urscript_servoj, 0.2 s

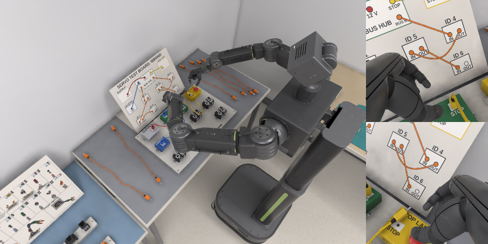R joints 68 31 -89 71 72 -33 42, 635 -88 896, -10 37 -92, 98 17 -4, 18, tips 13 18 105, 13 60 106, 5 36 62, -8 33 55, -18 33 50. L joints 71 31 -97 74 55 -30 71, 642 78 897, -1 -43 -90, -100 0 1, 19, tips 13 -18 105, 13 -61 105, 6 -37 62, -8 -34 56, -17 -33 50. Torso joints 789. Base. Camera -21 725 2067, 37 -40 -84, -75 -66 -2
servoj([1.1934, 0.5454, -1.5602, 1.2332, 1.2545, -0.5806, 0.7281]) # right
rq_move(199) # right
set_thumb([0.013, 0.018, 0.105]) # right
set_index([0.013, 0.060, 0.106]) # right
set_middle([0.005, 0.036, 0.062]) # right
set_ring([-0.008, 0.033, 0.055]) # right
set_little([-0.018, 0.033, 0.050]) # right
servoj([1.2471, 0.5343, -1.6854, 1.2923, 0.9618, -0.5269, 1.2381]) # left
rq_move(196) # left
set_thumb([0.013, -0.018, 0.105]) # left
set_index([0.013, -0.061, 0.105]) # left
set_middle([0.006, -0.037, 0.062]) # left
set_ring([-0.008, -0.034, 0.056]) # left
set_little([-0.017, -0.033, 0.050]) # left
set_torso([0.789])
set_base([0.000, 0.000, 0.0000])

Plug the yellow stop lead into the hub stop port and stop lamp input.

servoj([1.1934, 0.5458, -1.5602, 1.2340, 1.2543, -0.5804, 0.7284]) # right
rq_move(200) # right
set_thumb([0.012, 0.019, 0.105]) # right
set_middle([0.005, 0.037, 0.062]) # right
servoj([1.2053, 0.5002, -1.6843, 1.2234, 0.9434, -0.4851, 1.2275]) # left
rq_move(195) # left
set_thumb([0.013, -0.018, 0.104]) # left
set_little([-0.018, -0.033, 0.050]) # left
set_base([0.000, 0.000, 0.0001])
